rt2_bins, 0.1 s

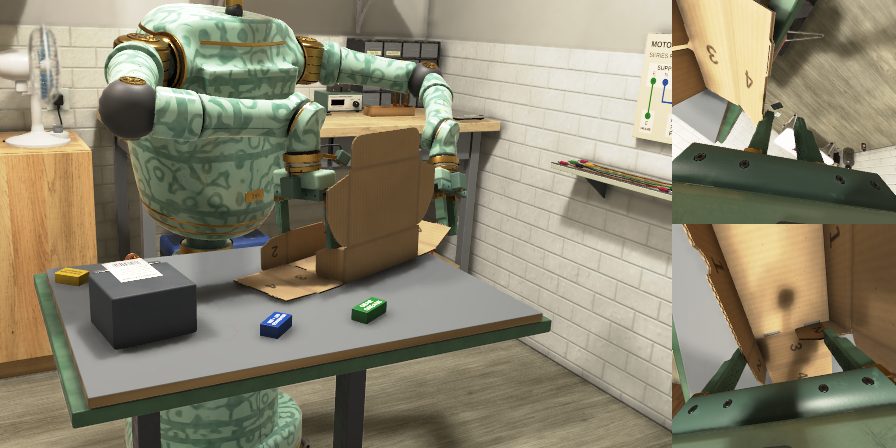R 455 -183 79, 11 0 -99, 99 -7 11, 105. L 543 182 38, 35 -33 -88, 7 94 -33, 29. Base. Camera 1217 -1135 453, -57 78 -27, 80 60 4

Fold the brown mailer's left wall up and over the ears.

0 128 128 128 128 128 128 14 128 121 133 132 127 128 179 128 128 128
